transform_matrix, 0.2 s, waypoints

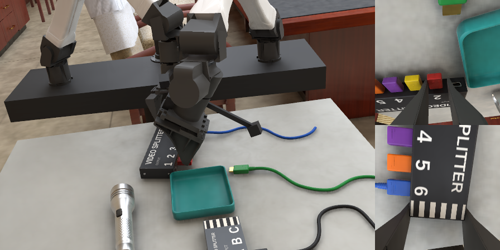R 330 27 20, 18 -5 -98, -16 -99 2, 70. L 487 62 27, -7 -51 -86, 99 -15 1, 27. Camera 1270 110 513, -88 -5 -47, 1 99 -11
right matrix: 0.970 -0.161 0.181 0.330 -0.155 -0.987 -0.047 0.027 0.186 0.017 -0.982 0.020; gripper: 0.070
left matrix: 0.132 0.989 -0.072 0.487 0.850 -0.150 -0.506 0.062 -0.511 0.006 -0.860 0.027; gripper: 0.027

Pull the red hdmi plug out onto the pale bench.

right matrix: 0.970 -0.161 0.182 0.329 -0.156 -0.987 -0.043 0.027 0.187 0.013 -0.982 0.020; gripper: 0.060
left matrix: 0.130 0.989 -0.077 0.484 0.858 -0.151 -0.491 0.063 -0.497 -0.002 -0.868 0.024; gripper: 0.009
